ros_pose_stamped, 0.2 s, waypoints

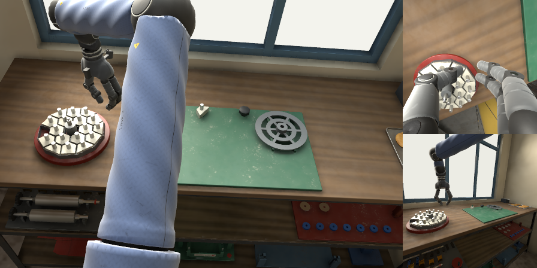R 873 31 126, -5 -10 -99, -39 -91 12, 28, tips 0 -26 177, 15 25 178, -15 24 178. Base. Camera -4 -320 986, 67 1 -74, 9 -99 7
pose: {position: {x: 0.8728, y: 0.0314, z: 0.1261}, orientation: {x: 0.978, y: -0.200, z: -0.017, w: 0.056}}
gripper: {position: 0.0282}
thumb: {thumb_x: 0.0000, thumb_y: -0.0260, thumb_z: 0.1768}
index: {index_x: 0.0152, index_y: 0.0250, index_z: 0.1778}
middle: {middle_x: -0.0152, middle_y: 0.0243, middle_z: 0.1779}
base: {forward: 0.0000, left: 0.0000, turn_left: 0.000}

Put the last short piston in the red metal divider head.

pose: {position: {x: 0.8932, y: -0.0337, z: 0.1255}, orientation: {x: 0.984, y: -0.170, z: -0.016, w: 0.056}}
gripper: {position: 0.0284}
thumb: {thumb_x: 0.0000, thumb_y: -0.0261, thumb_z: 0.1767}
index: {index_x: 0.0152, index_y: 0.0251, index_z: 0.1778}
middle: {middle_x: -0.0152, middle_y: 0.0240, middle_z: 0.1778}
base: {forward: 0.0000, left: -0.0001, turn_left: 0.000}
